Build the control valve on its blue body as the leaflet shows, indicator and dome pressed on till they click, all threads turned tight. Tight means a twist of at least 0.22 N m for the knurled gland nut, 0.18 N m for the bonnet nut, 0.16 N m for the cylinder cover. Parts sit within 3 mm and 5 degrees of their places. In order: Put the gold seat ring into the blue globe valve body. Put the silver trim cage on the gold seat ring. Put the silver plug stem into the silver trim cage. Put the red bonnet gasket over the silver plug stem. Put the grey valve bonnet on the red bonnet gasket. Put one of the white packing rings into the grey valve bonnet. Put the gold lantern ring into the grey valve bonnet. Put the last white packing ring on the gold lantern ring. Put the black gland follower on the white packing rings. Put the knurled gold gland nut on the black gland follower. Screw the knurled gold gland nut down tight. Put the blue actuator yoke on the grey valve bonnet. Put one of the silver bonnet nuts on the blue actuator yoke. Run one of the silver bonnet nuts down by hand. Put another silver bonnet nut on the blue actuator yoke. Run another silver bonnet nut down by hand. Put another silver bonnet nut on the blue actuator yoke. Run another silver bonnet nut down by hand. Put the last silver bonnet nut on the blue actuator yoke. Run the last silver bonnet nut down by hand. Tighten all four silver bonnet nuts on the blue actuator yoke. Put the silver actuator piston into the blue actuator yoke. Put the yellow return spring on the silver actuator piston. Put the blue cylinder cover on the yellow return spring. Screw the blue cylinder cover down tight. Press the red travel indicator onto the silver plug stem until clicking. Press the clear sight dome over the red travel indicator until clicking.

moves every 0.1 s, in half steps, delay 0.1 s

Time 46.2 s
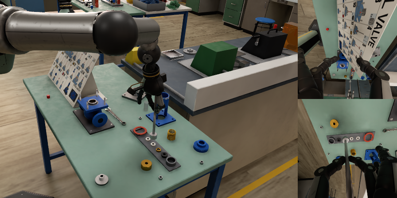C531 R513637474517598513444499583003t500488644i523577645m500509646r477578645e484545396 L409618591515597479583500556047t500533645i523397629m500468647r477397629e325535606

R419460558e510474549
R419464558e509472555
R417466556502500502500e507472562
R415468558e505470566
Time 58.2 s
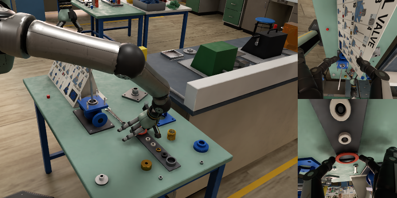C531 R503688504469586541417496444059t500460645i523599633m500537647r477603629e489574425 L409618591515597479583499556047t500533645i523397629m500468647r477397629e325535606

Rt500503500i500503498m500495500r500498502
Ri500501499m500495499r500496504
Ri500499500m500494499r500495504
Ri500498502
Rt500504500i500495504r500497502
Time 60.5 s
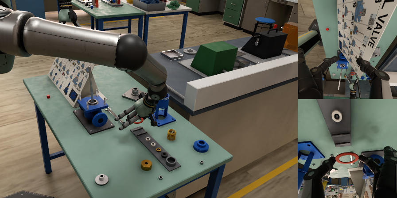C531 R497672506469586541417497444058t500461645i523592637m500537646r477592637e490564419 L409619591515597479583500556047t500533645i523397629m500468647r477397629e325535606

R445408515
R445406513
R445406511500498500500
R443404511
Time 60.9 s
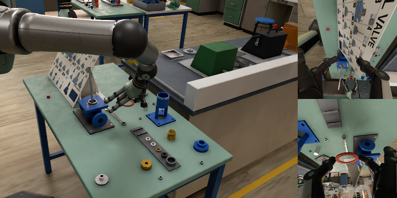C531 R486653509469586541417497444058t500461645i523592637m500537646r477592637e490554413 L409618591515597479583500556047t500533645i523397629m500468647r477397629e325535606

R443404511e492452494
R441406513
R437408515500498500500
R431416517
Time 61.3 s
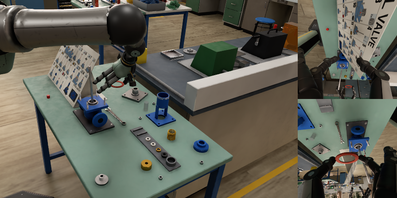C531 R473632511470586540417497444058t500461645i523592637m500537646r477592637e488544410 L409618591515597479583500556047t500533645i523397629m500468647r477397629e325535606

R425424522
R416448532
R412472540
R422504538e505494560
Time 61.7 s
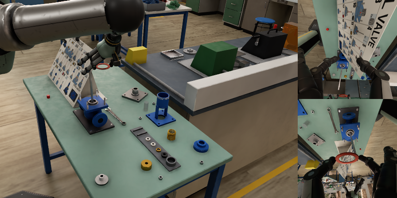C531 R457617517470587540418498443058t500461645i523592637m500537646r477592637e487537413 L409618591515597479583499556047t500533645i523397629m500468647r477397629e325535606

R442534531e505508560
R469558517e508526542
R492574502
R502590496
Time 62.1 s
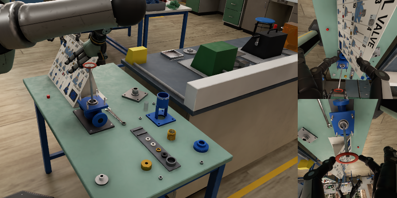C531 R444623524469587539418497443058t500461645i523592637m500537646r477592637e488538425 L409619592515597479583499556047t500533645i523397629m500468647r477397629e325535606

R502600496
R502602498
R502598500e503554524
R502588498
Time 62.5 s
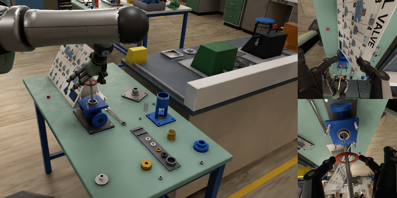C531 R444644524469586540418497443058t500461645i523592637m500537646r477592637e490552429 L409618591515597479583499556047t500533645i523397629m500468647r477397629e325535606

R502570498500498498500
R500542496
R500520496
R500506498
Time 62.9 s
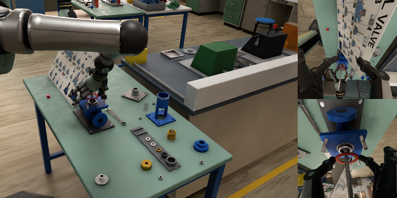C531 R445660524469586540418497442058t500461645i523592637m500537646r477592637e490560433 L409619591515597479583499556047t500533645i523397629m500468647r477397629e325535606

hold
hold
hold
hold
R502510498
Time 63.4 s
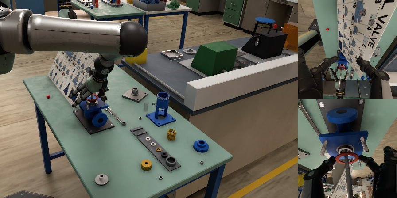C531 R445661524469586540418497442058t500461645i523592637m500537646r477592637e490561433 L409619591515597479583499556047t500533645i523397629m500468647r477397629e325535606

R506520498502500502500
R504520498
R502514498
hold
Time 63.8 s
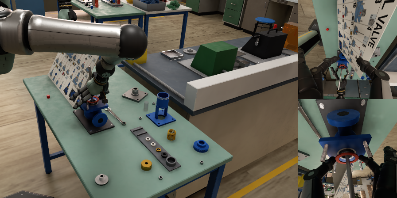C531 R446664525468586540418497442058t500461645i523592637m500537646r477592637e490563433 L409619591515597479583499556047t500533645i523397629m500468647r477397629e325535606

hold
Rt500503499m500496500
Rt500501500m500499500
Rt500499500m500501500
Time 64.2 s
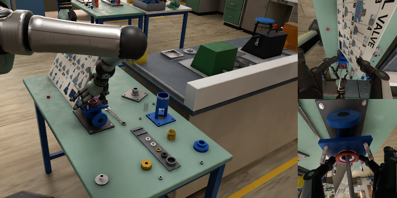C531 R446665525468586540418497442058t500461645i523592637m500537647r477592637e490564433 L409619591515597479583499556047t500533645i523397629m500468647r477397629e325535606

hold
Rt500499500m500501500
R500500498t500498500m500501500
Rt500496500m500503500
Rt500492500i500503498m500505500r500503498
Rt500492500i500507495m500505500r500507495
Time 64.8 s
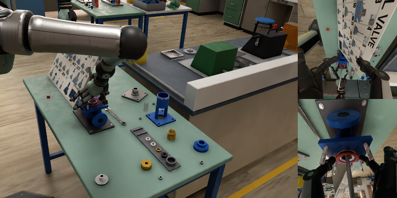C531 R446665525468586540418497442062t500460645i523592637m500539647r477592637e490564433 L409618591515597479583499556047t500533645i523397629m500468647r477397629e325535606

Rt500492500i500508494r500508494
Ri500507494r500506495
Rr500504496
Ri500503497
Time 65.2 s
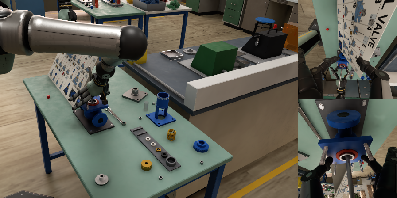C531 R446665525468586540418497442073t500452645i523599632m500544647r477600632e490564433 L409619591515597479583499556047t500533645i523397629m500468647r477397629e325535606

Rr500502498
Rt500499499
Rt500500499
Rt500503500
R500494496
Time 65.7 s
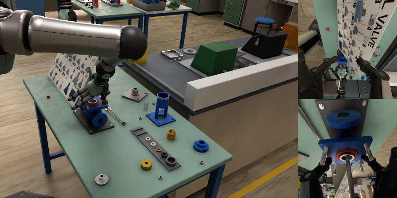C531 R446665525468586540418497442075t500451644i523602629m500544647r477603629e490564433 L409619591515597479583499556047t500533645i523397629m500468647r477397629e325535606

R505472486t500504500
R513450475
R522448463t500501500
R526456457e500466450
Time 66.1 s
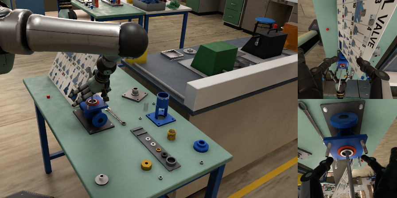C531 R447660522469586540418497443072t500454645i523602629m500544647r477603629e490561429 L409619592515597479583500556047t500533645i523397629m500468647r477397629e325535606

R526468457e498470454
R522478459
R515486471
R511492482
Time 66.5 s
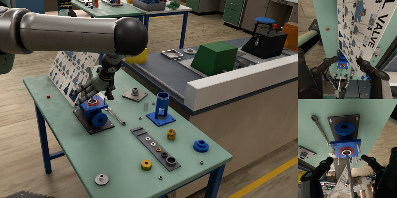C531 R454652512469586541418497443072t500454645i523602629m500544647r477603629e490555418 L409619591515597479583500556047t500533645i523397629m500468647r477397629e325535606

R504496490
hold
hold
hold
Rt500499501m500502501
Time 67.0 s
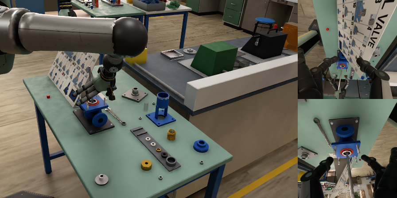C531 R455651511468586540418497442072t500454645i523602629m500544647r477603629e490554415 L409618591515597479583499556047t500533645i523397629m500468647r477397629e325535606

Rt500491503m500509502
Rt500481503m500519502
Rt500477501m500525500
Rt500480499m500522498
Rt500485497
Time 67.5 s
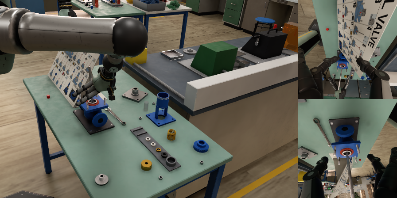C531 R455651511468586540418497442112t500436648i523602629m500565649r477603629e490554415 L409618591515597479583499556047t500533645i523397629m500468647r477397629e325535606

hold
hold
hold
R537522482500502502500t500502500m500497500 L539490484496464496500
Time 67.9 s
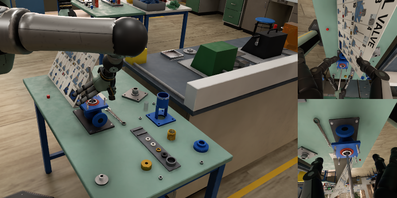C531 R455651511468586540418497442126t500426645i523602629m500574647r477603629e490554415 L409618591515597479583499556047t500533645i523397629m500468647r477397629e325535606

R574544467498502502500t500507500m500493500 L582480468492428494500
R590554460t500510500m500490500 L600482463492416492500e550488502
R590552462t500511499m500489499 L602490467494416490500e558486501
R588552462498502502500t500509499m500490499 L601500473497414488500e576488498
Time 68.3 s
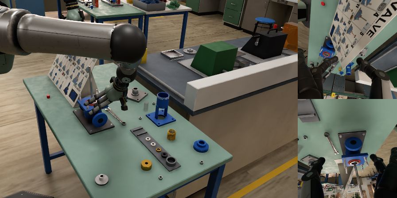C531 R470661505468586540418495443115t500433646i523602629m500565647r477603629e489557412 L427616586529595486545500589047t500533645i523397629m500468647r477397629e331534606

R588550464t500508500m500490500 L599508479499414486500e592490492
R588552462498500500500t500506500m500489500e500536506 L601520485501414484500e613490483
R588552462498500500500t500506500m500488500 L599532489503414486500
R586552462498502502500t500506500m500488498 L596544493505414486500
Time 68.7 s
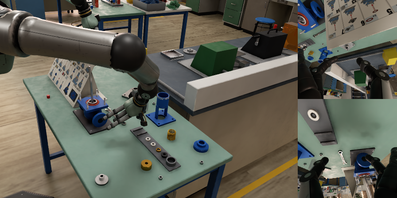C531 R490672498467586539418494443094t500441645i523602629m500553647r477603629e489563411 L449619583540591508481500598047t500533645i523397629m500468647r477397629e351531604

R582546468t500507500m500488494 L590554498507416486500
R569540471t500508499m500489489 L586562502509414488500
R555532477498502498500t500509499m500489486 L580570506510416490500e659550405
R537520484t500509497m500490490 L572576507512424493500e641568397
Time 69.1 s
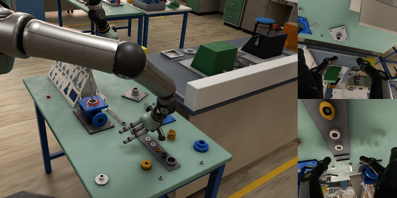C531 R507683491466586538417492444071t500448645i523602629m500537639r477603629e490569417 L469632583532588535426500567047t500533645i523397629m500468647r477397629e384536593

R520510491t500510494m500490494 L564582509510434492500e619584396
R506504496t500510491m500491498 L554586511508456494500e586590410
R498500500t500510488m500497499e500508508 L547590512506478498500e560588423
Rt500510489m500496500e502504510 L541592514502492498500e545586434
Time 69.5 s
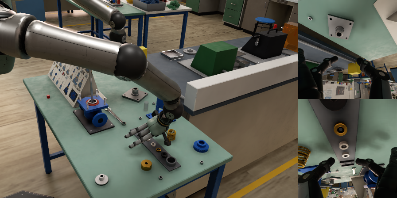C531 R512686489467586538417492445047t500461639i523602629m500526631r477603629e489572420 L483651585517584551405500531047t500533645i523397629m500468647r477397629e409552573

Rt500509492 L535590512502498498500
Rt500508496 L528576509
Rt500507499 L520562505
Rt500495503m500498499 L512542505e504554464
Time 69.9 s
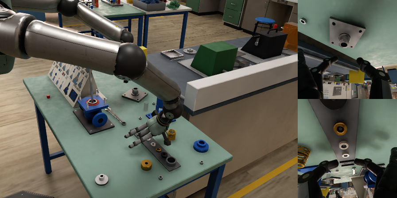C531 R512685489467586538417493445034t500471628i523602629m500523631r477603629e489572420 L491669587515584552404500528047t500533645i523397629m500468647r477397629e416569559

Rt500503501m500500499 L504524502e501536476
Rt500503500m500500499 L498510502e499522488
Rm500501501 L496502502e498514494
Rm500500501 Le500504492
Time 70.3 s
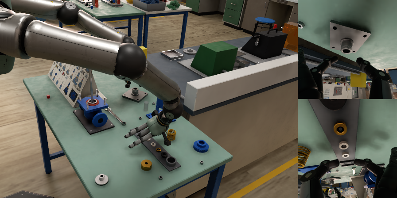C531 R512685489467586538417493445032t500473630i523602629m500523630r477603629e489572420 L492675587516584552404500529047t500533645i523397629m500468647r477397629e417577555

hold
hold
hold
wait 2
R496496502 L494498502
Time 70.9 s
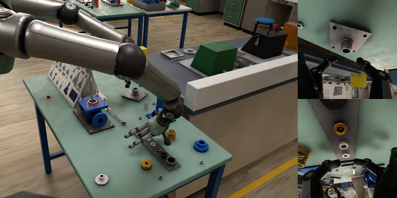C531 R512685489467586538417493445030t500475629i523602629m500523631r477603629e489572420 L493675587516584552404500529047t500533645i523397629m500468647r477397629e417577555

R494496504
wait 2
R498498500
hold
L498508500
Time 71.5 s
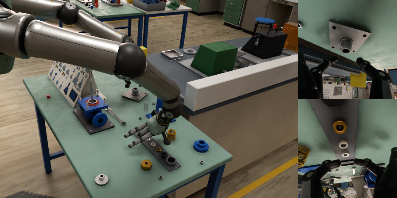C531 R511685490467586538417493445030t500475629i523602629m500523631r477603629e489572420 L492675588516584552404500529047t500533645i523397629m500468647r477397629e416577555

L504526498
L504536496e500556452
L500534496500502500500e496554460
L494526500
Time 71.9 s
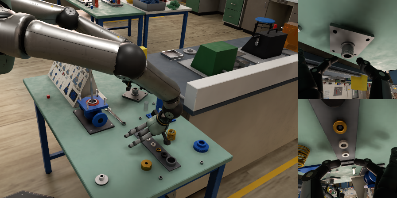C531 R511685490467586538417493445030t500475629i523602629m500523631r477603629e489572420 L494679587516584552404500529047t500533645i523397629m500468647r477397629e417583549

L492512502
L494502500
hold
hold
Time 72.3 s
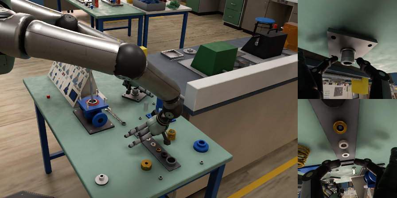C531 R511685490467586538417493445030t500475629i523602629m500523631r477603629e489572420 L494684587516584552404500529047t500533645i523397629m500468647r477397629e416588545

hold
hold
hold
L490494500
hold
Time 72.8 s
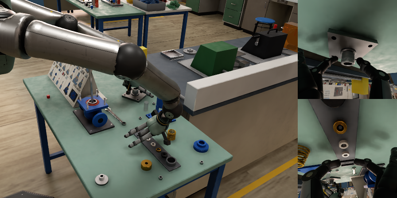C531 R511685490467586538417493445030t500475629i523602629m500523631r477603629e489572420 L494684587516584552404500529047t500533645i523397629m500468647r477397629e416588545

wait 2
Lt500497500m500503500
Lt500496500m500505500
Lt500496500
Lt500496500m500505500
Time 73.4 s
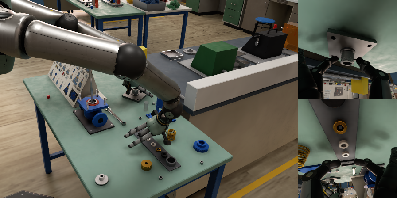C531 R511685490467586538417493445030t500475629i523602629m500523631r477603629e489572420 L494684587516584552404500529044t500531645i523397629m500470647r477397629e416587547

Lt500496500m500505500
Lt500496500m500505500
Lt500496500m500505500
Lt500496500m500505500
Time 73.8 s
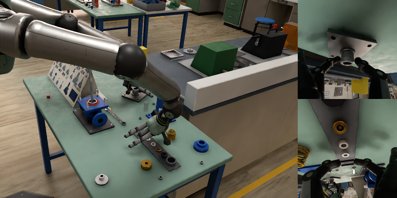C531 R511685490467586538417493445030t500475629i523602629m500523631r477603629e489572420 L494684587516584552404500529035t500528645i523397629m500475647r477397629e416587547

Lt500496500m500500499
Lt500495499i500501501m500510497r500501501
Lt500480493i500505504m500531486r500505504
Lt500468484i500506505m500548470r500506505
Lt500464480i500506505m500551464r500506505
Lt500464480i500506505m500551464r500506505
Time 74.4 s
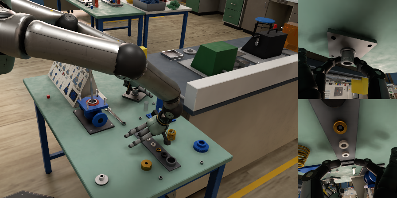C531 R512685490467586538417492445030t500475629i523602629m500523631r477603629e489572420 L494684587516584552404500529026t500523644i523402633m500479646r477402633e416587547

Li500506505r500506505
Li500507505r500507505
Li500507504r500507504
Li500507504r500507504
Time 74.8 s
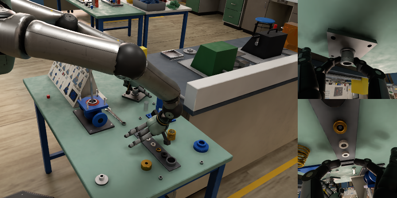C531 R511685490467586538417493445030t500475629i523602629m500523631r477603629e489572420 L494684587516584552404500529025t500522644i523409638m500479646r477409638e416587547

Li500507504r500507504
L492494498i500507504r500507504
Li500507504r500507504
L494494498
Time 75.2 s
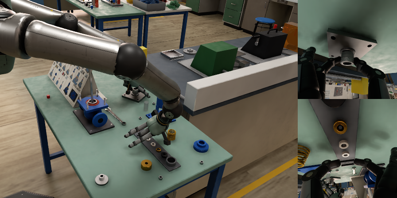C531 R511685490467586538417493445030t500475629i523602629m500523631r477603629e489572420 L494684587516584552404500529025t500522644i523416642m500479646r477416642e416587547

hold
hold
L494490498
L492482498
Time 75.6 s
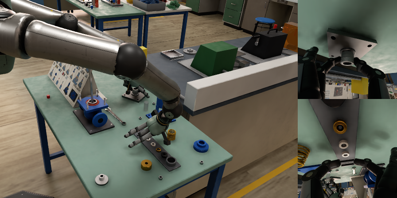C531 R511685490467586538417493445030t500475629i523602629m500523631r477603629e489572420 L494684587516584552404500529025t500522644i523420645m500479646r477420645e416587547

L492470500
L494458502
R494496498500500500500 L494462500
L494468498
